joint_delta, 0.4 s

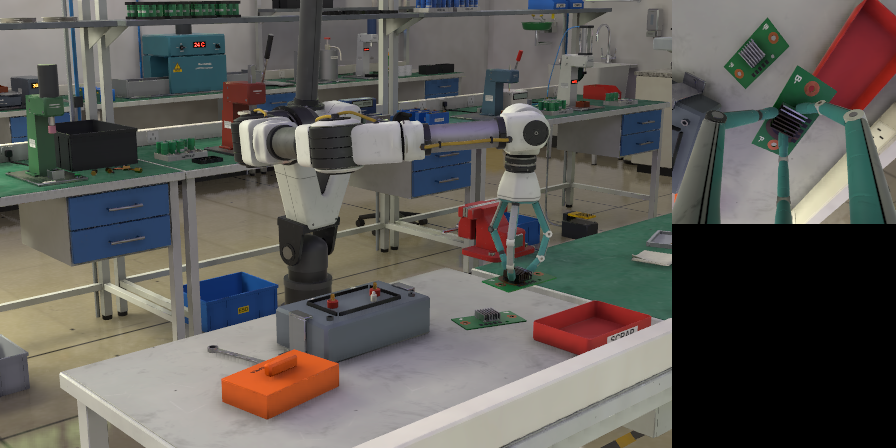R joints 102 24 -90 70 -85 95 -127, 633 -52 141, -1 0 -100, 99 -13 -1, 34, tips 0 -16 198, 23 13 199, -25 13 199. Torso joints 280. Base. Camera 1605 -1598 671, -67 71 -23, 73 68 -1

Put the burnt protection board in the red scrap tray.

R490300493164486492362485t500509497i483492495m518492495 B500500500
